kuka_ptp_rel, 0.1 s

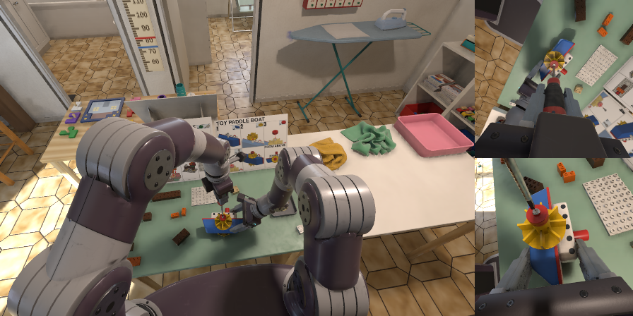R joints 6 35 72 67 89 42 7, 384 -72 70, 13 66 -74, 98 -18 1, 69. L joints -34 18 28 95 0 38 143, 382 -31 278, 1 -1 -100, 95 32 1, 30. Torso joints 769. Base. Camera 18 -15 900, 63 -12 -77, -19 -98 0

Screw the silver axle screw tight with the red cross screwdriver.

R: GRIP(59.5)
L: PTP_REL {A1 0.03, A2 0.29, A3 0.21, A4 -0.07, A5 0.12, A6 -0.42, A7 0.07}
L: GRIP(20.7)
